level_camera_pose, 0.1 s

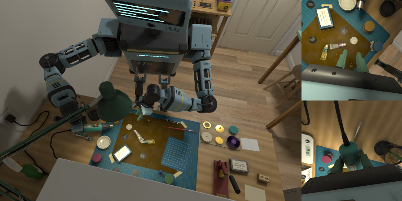R -347 864 386, -4 100 -1, -30 0 95, 45. L -45 873 480, -37 92 -13, -27 3 96, 28. Base. Camera 1760, 3 83 56, 100 -3 0
R413716346496600499470500595045 L489718370463592487473503596028 B500500500

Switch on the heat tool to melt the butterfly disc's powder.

R419717348486599496468500595035 L479718368451586482467501594028
